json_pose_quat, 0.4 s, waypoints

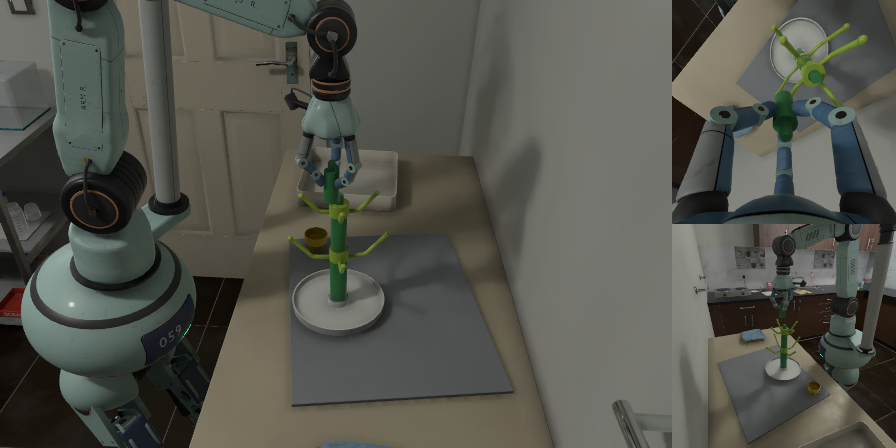R 341 166 346, 0 0 -100, 70 72 0, 20, tips 0 -17 144, 16 9 144, -15 9 144. Base. Camera 725 -580 818, -37 74 -56, 89 45 0
{"arm": {"position": [0.341, 0.166, 0.346], "rotation": [0.002, -0.376, -0.927, 0.001], "gripper": 0.020, "thumb": [0.000, -0.017, 0.144], "index": [0.016, 0.009, 0.144], "middle": [-0.015, 0.009, 0.144]}, "base": [0.000, 0.000, 0.000]}

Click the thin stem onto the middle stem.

{"arm": {"position": [0.331, 0.216, 0.348], "rotation": [0.005, -0.372, -0.928, -0.001], "gripper": 0.017, "thumb": [0.000, 0.009, 0.128], "index": [-0.019, -0.009, 0.116], "middle": [0.018, -0.010, 0.116]}}
